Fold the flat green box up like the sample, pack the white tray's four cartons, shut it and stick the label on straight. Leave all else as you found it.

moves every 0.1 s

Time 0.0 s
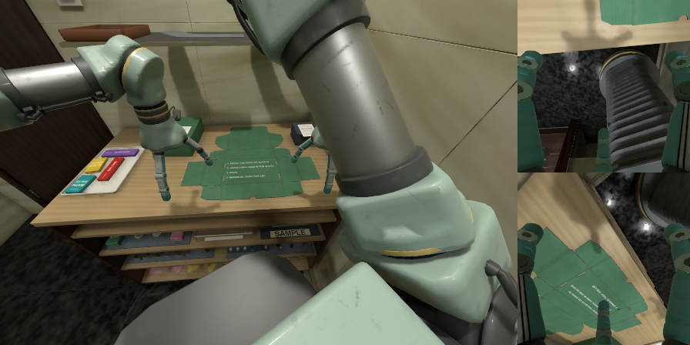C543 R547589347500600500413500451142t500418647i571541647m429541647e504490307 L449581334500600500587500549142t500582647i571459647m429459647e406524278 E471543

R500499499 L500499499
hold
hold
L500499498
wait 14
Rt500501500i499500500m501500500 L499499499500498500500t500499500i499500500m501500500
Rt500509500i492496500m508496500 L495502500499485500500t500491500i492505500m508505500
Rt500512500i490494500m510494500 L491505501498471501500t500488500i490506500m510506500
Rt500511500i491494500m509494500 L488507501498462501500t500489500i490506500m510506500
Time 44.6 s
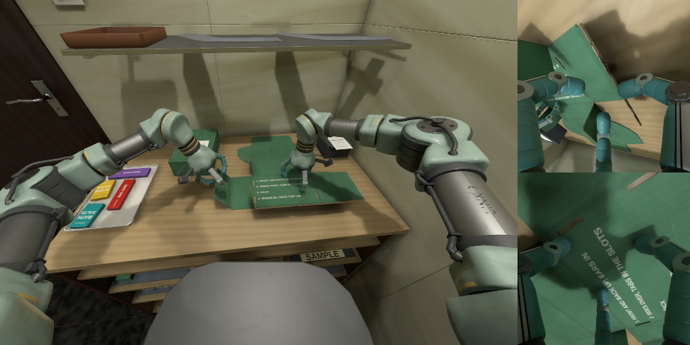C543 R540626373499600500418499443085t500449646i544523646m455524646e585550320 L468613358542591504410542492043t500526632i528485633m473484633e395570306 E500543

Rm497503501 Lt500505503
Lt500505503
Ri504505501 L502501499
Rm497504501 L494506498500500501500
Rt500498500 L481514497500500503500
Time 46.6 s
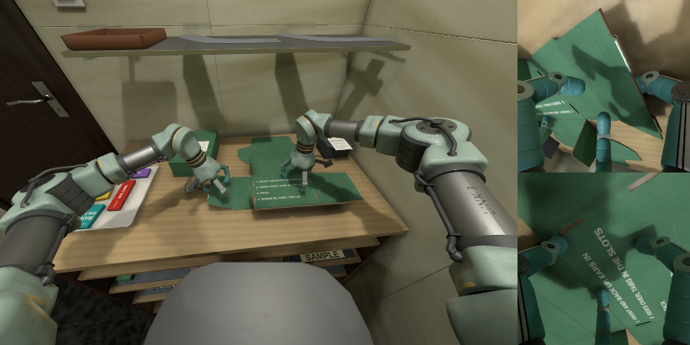C543 R540627373499600500418499443088t500445646i544524645m455525646e584551320 L469625357538592503408538492047t500532633i528485633m473484633e396575306 E500543

L520454502501500490500
L528449502501500492500
L536450503
L546457503
L553464504t500499499
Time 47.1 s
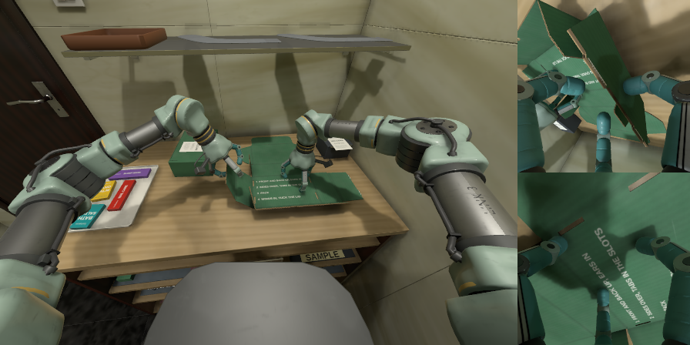C543 R540627373499600500418499443088t500445646i544524645m455525646e585551320 L483603359547588504412547492047t500532633i528485633m473484633e403567312 E500543

L559474505
L561483505
L547491504t500499499
L525496501
Lt500499499
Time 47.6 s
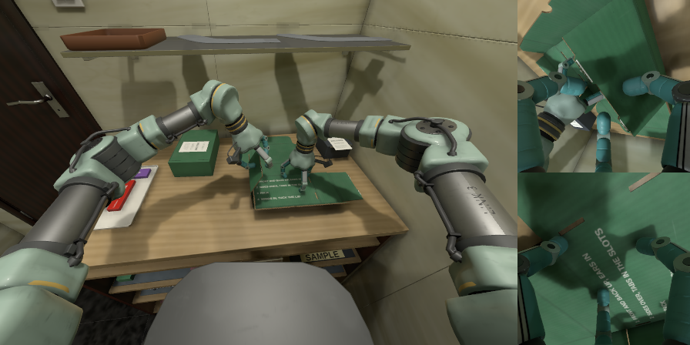C543 R540627373499600500418499443088t500446646i544524645m455525646e584551320 L505596361546588504412547492047t500532632i528485633m473484633e421562321 E500543

hold
hold
Lt500499500
Lt500499501
L500495500t500502506i505496507m494497507
L501481501500500502500t500510515i509494512m491495512
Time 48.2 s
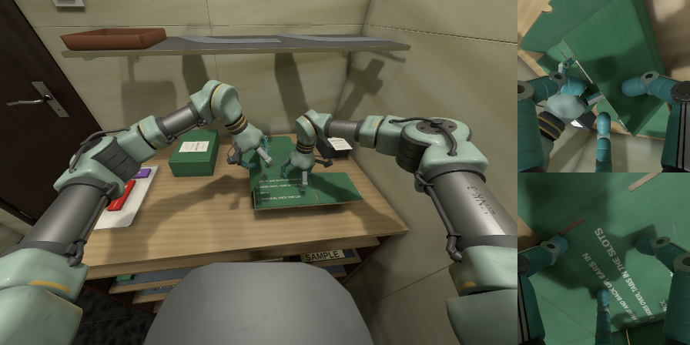C543 R540627373499600500418499443088t500446646i544524645m455525646e584551320 L505595361547588504412547492048t500531633i529484634m472484634e421562321 E500543

L503468501500500505500t500524516i515491512m484491512
L505461498499500508500t500523511i512493508m488493508
L508465494499500510500t500515503
L514476489499500513500t500504499
L520490484499502514500t500498497
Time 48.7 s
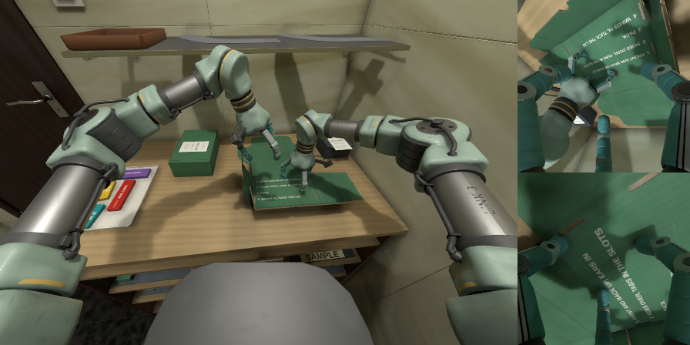C543 R540627373499600500418499443088t500446646i544524645m455525646e584551320 L507582360537593504408537492088t500556649i544475647m456475646e430546322 E500543

L519501481500508513500t500494498
L515508479501513511500t500496499
L511510479501516509500
L511511478501517509500t500499500
L511511479502518509500
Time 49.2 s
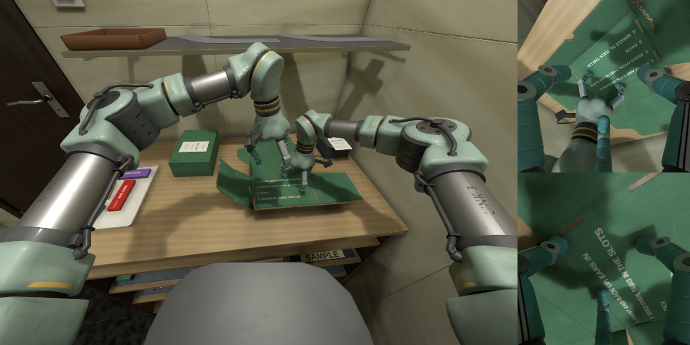C543 R540627373499600500418499443088t500446646i544524645m455525646e584551320 L515584350517598500402517511086t500551647i544475647m456475647e441539323 E500543

L511513478502518509500
L511516479502517509500
L510522479501516509500
L509534482501514508500
L506545486501510506500
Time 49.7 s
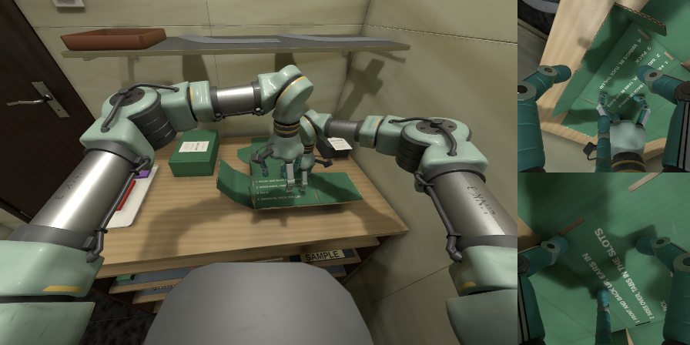C543 R540627373499600500418499443088t500445646i544524645m455525646e584551320 L519594340503600500407503537085t500551647i544475647m456475647e450539323 E500543

L504553491500506503500
L501553499
L498545512
L497535524
L496525532
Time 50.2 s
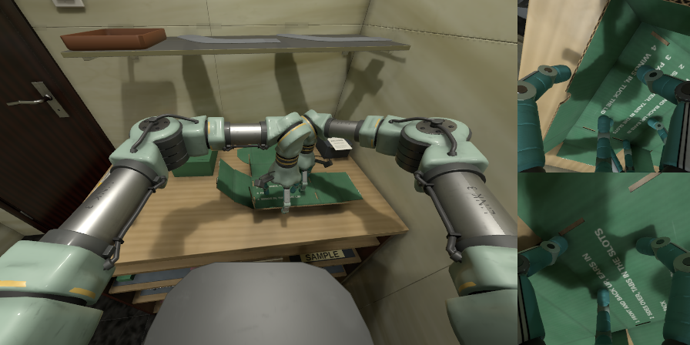C543 R540627373499600500418499443088t500445646i544524645m455525646e584551320 L520615341500600499409500542085t500551647i544475647m456475647e452553325 E500543

L496520531
L497518524
L498520515
L499520508
R501508497 L499518505
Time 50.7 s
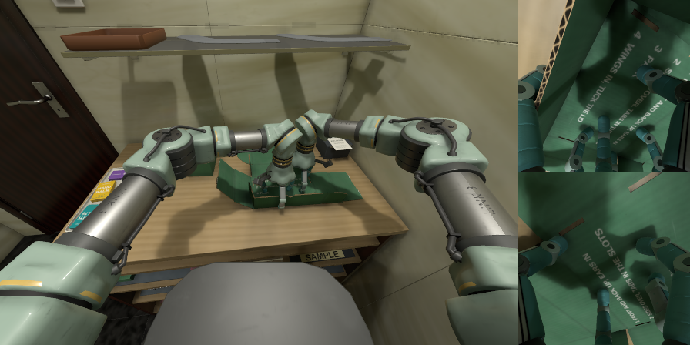C543 R540627373499600500418499443088t500445646i544524645m455525646e584551320 L519626352500600499409500542087t500551647i545474647m456475647e455559324 E500543

R503498498 L499517502i498501500
R507488499 L498515501
R515476502t500498501i505503501m498503501 L498515500
R524470506501502500500t500499500i502501500m499501500 L498515500i498501500
R533475513502503500500t500499500 Li498501500m498500502
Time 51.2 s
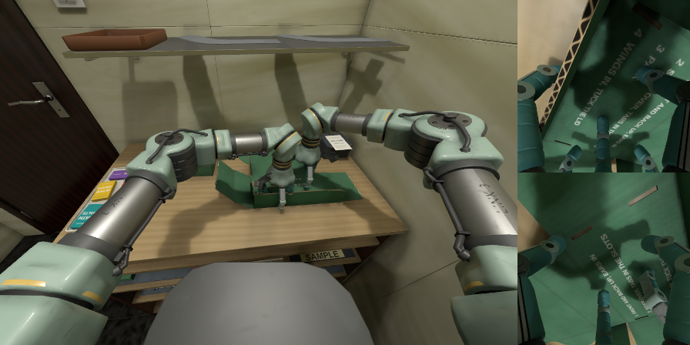C543 R545620374500600500418500443097t500443647i549528647m451528647e587547319 L519628354500600501409500542085t500551646i545474646m457474645e455560325 E500543

R533483522504503500500 Lm497500502
R521491533508502500500 Lt500500501i498501500
R508497539510501501500
R500500539511500501500 Li498501500m496500503
R498500535510500501500
